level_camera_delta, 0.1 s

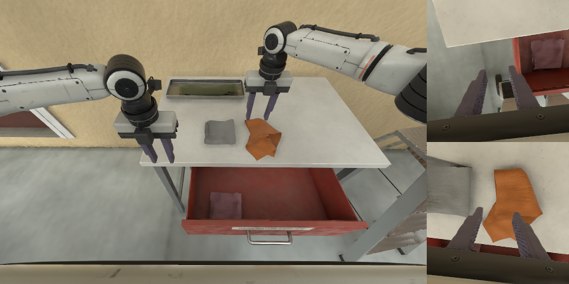R 162 416 449, 0 100 1, 100 0 -1, 55. L -151 415 264, 0 100 0, 100 0 -1, 41. Base. Head 0 52. Camera 1328, 0 79 62, 100 0 0

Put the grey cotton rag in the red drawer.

R496500495499500500500 L500500500 B500500500 E500500
